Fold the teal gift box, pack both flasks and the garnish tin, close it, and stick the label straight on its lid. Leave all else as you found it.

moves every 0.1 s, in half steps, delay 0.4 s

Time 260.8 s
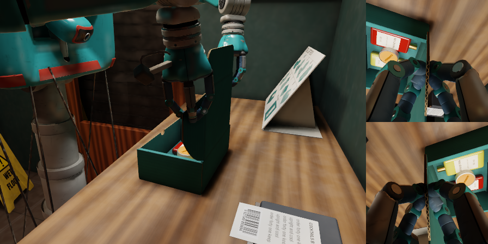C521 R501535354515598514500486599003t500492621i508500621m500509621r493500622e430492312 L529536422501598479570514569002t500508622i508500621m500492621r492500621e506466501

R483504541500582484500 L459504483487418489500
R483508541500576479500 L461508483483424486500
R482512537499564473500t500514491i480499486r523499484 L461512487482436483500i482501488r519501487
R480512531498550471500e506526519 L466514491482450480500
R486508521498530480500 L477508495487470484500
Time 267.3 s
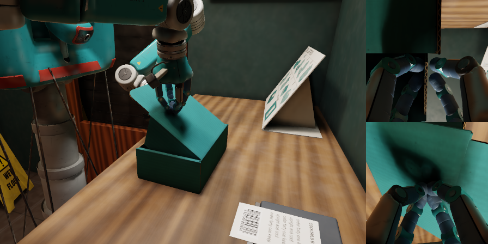C521 R492542387503597524461479590000t500493624i507500624m500507624r493500625e440487323 L498557425586537465503565576017t500515622i515500622m500485622r486500621e501489471

R496516502 L511488553522498549500t500502500i501500500m500499500r498500500
R495532503i494500497 L516488550520496553500r498500500e522402595
R495546503 L515486540512494552500t500504500i504500500m500496500r496500500e508412594
R497550499 L514482522503490551500e498424588
R504548498i495500497 L516480509496486548500t500504500i505500500m500495500r495500500
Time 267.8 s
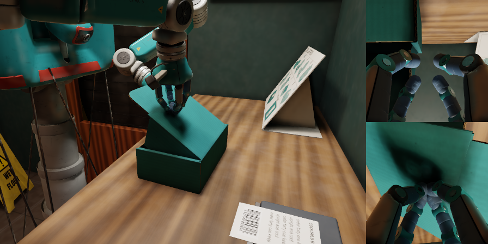C521 R492543387503597524461479590000t500493624i507500624m500507624r493500625e440487323 L493554435576558471489556582025t500519623i520500623m500480623r481500623e503484477

R507544496t500504497m500494497 L515480503493484545500t500504500i504500500m500495500r495500500
R509538495 L514480501491484546500t500504500i504500500
R507524496t500507496i490500495m500490494r511500494 L514480501491484546500t500505500i505500500m500495500r495500500
Rt500514491i480500487m500480487r521500486 L512480501492482543500t500504500m500496500r496500500
R500500500t500520488i473500480m500473480r528500479 L501482493491474537500t500505500i506500500m500494500r494500500
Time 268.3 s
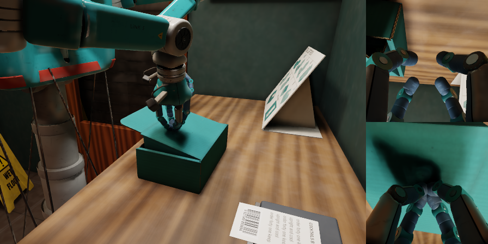C521 R493556387503597524461479590000t500493624i507500624m500507624r493500624e440494324 L497551443540590480456537582036t500525623i525500623m500475623r475500623e504460505

L484488488490464533500e498494508
Rt500519488 L463494482493452524500t500505500i506500500m500494500r494500500e505504488
Rr528500479 L446496472495440516500e510516465
L436498466497434511500t500506500i506500500m500494500r494500500
Rt500519488i473500481m500474481 L433500464499434510500t500504500m500496500r496500500
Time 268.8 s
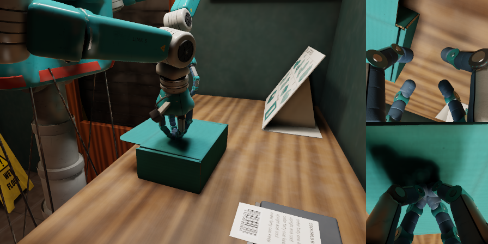C521 R494559386503597524461479590000t500495623i506500623m500506623r494500624e440496325 L498547442511597477431524568048t500531623i530500623m500470623r470500623e502454513

L433504452500436509500t500506500i506500500m500494500r494500500
L436510441503440510500m500496500r496500500
Ri473500480 L439516430507444510500t500506500i506500500m500494500r494500500e498538383
Rt500519487 L438520424510446510500t500504500m500496500r496500500e486538373
L439520421513448511500t500506500i506500500m500494500r494500500e478538380
